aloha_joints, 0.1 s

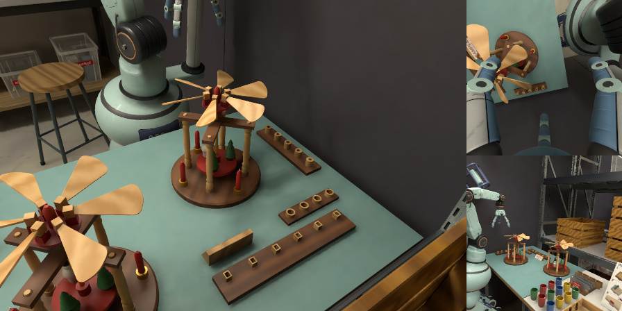R joints -23 -34 121 -5 84 -112, 182 60 1182, 0 -2 -100, -71 71 -1, 142, tips 0 -82 147, 71 41 146, -72 41 147. Torso joints 236. Base. Camera 958 -308 1432, -65 44 -62, 53 84 4
[-0.397, -0.587, 2.117, -0.082, 1.465, -1.955, 1.00, 0.000, -0.082, 0.147, 0.071, 0.041, 0.146, -0.072, 0.041, 0.147, 0.236, 0.000, 0.000, 0.000]

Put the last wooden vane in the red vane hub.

done
